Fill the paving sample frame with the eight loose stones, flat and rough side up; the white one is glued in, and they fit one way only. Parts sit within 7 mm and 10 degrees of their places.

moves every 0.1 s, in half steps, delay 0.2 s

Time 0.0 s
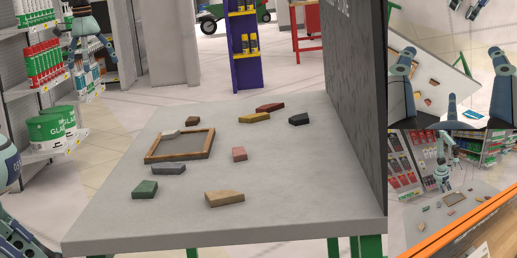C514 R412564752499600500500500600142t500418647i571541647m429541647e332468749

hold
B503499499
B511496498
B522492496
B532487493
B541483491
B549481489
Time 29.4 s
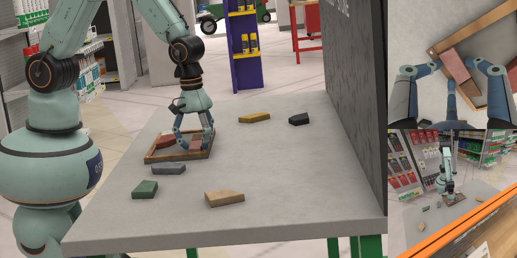C514 R490615669500600500459500591052t500467645i533518647m472514645e442485697

Ri499500500
Rm496504501
Rm496504501
R500502500m496504501
R500498500m496504501
R500492500
R500484500m499500500
R500478502t500506500i495497500m505496500
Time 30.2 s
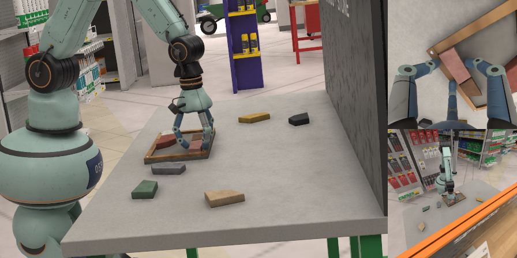C514 R490615669500600500459500591057t500465646i532518647m468519647e442485697

R495480510500508502500t500512500i489494500m511493499
R490486519500518502500t500512500i489494500m511493500
R482494536500534500500t500512500i489494500m511493500
R474498556500550500500t500512500i489494500m511493500
R468500571500562500500t500511500i489494500m511493500
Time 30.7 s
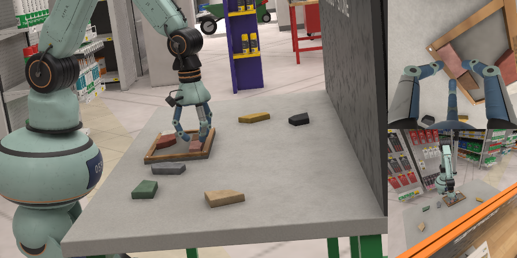C514 R489610671499600500465500594039t500474647i524514647m475515647e439482699

R464500579500570500500t500505500i495497499m507496499
R466500573502566500500t500504500i495497499m506497499
R471500561502556498500t500502499i496497498m504498498
R480500542502538500500t500506497i492495496m507496496
R487500525502524500500t500501499i499499499m501499499
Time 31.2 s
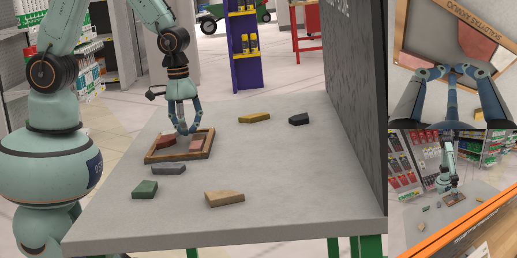C514 R481610690500600499522501598011t500487647i512507647m487507647e432477707

R495500512502512500500t500503499i497498498m504498498
R500500504t500498501i502501501m498501501
Rt500502499i497498499m502499499
Rt500505498i493496497m506496497
Rt500507497i491495495m509495496
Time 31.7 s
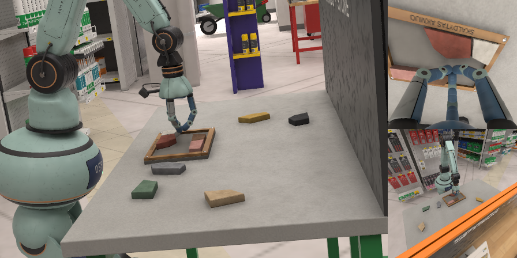C514 R478610696500600500541500591002t500490645i508504644m492505644e430476710

Rt500506497m508496496
Rt500498502i502501502m497502502
Rt500501499i498499499m501499499
Rt500498501i501501501m498501501
Rt500503498i496498498m505498498
R500506500t500507497i492495495m509495496
R500514500t500508496i490494494m510495494
R500522500m509495495
